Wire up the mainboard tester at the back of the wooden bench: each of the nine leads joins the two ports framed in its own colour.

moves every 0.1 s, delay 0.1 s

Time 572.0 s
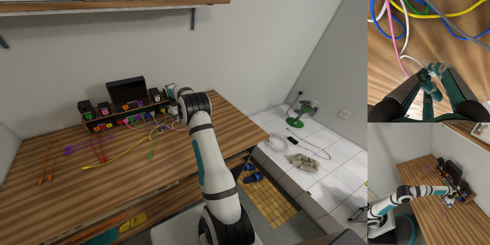C543 R486674441513599507588486546028t500528600i510497646m514513652r486513652l492497647e506575345

R499477499501492501500
R496467499502486501500
R494465500503482501500
R491465501503480501500
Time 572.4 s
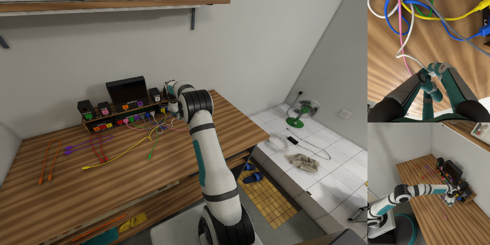C543 R486668441511599509584486553028t500528600i510497646m514513652r486513652l492497647e507571342

R491468502503479501500
R490471502503479501500
R489473502503479500500
R488474503503479499500
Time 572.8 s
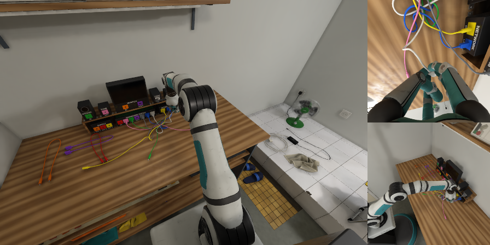C543 R482654442506598516564483575028t500528600i510497646m514513652r486513652l492497647e508564337

R488475503503479499500
R488477503504479499500
R488479503504479499500
R488480504504479499500
